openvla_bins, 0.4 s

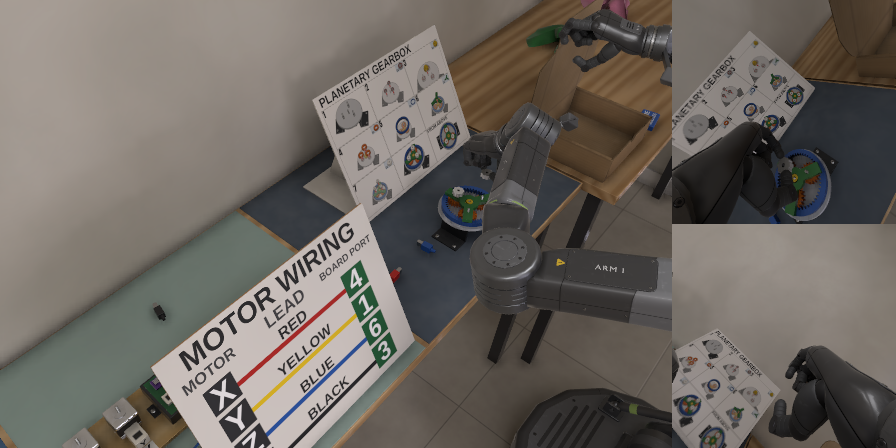R 454 -340 1183, -64 20 74, -65 -66 -38, 20, tips 17 23 107, 17 71 108, 7 44 74, -10 41 66, -21 39 59. L 310 -100 1235, 0 69 72, 39 66 -64, 10, tips 18 -29 107, 18 -64 108, 6 -45 63, -10 -43 56, -22 -42 51. Base. Camera 958, 0 -70 -72

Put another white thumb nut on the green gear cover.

128 128 128 128 128 128 53 128 128 128 128 128 128 128 128 128 128 128 128 128 128 128 129 143 146 126 130 127 19 128 132 129 128 125 129 128 129 129 128 129 129 128 128 128 128 128 128
